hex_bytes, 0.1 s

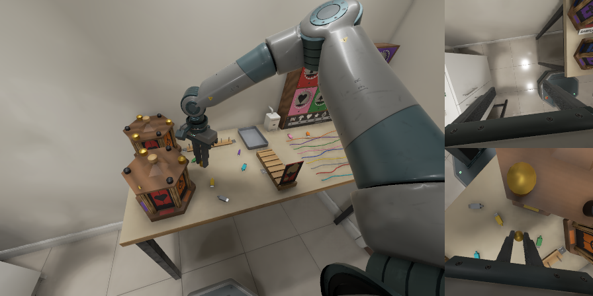R -80 467 431, 0 100 0, -82 0 57, 24. L -624 231 157, 0 100 0, 96 0 28, 128. Base. Head -16 42. Camera 526, 0 67 74, 100 0 0

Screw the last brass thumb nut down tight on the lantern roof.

8377FF739801801710FFB800800800800800800000800800800800800
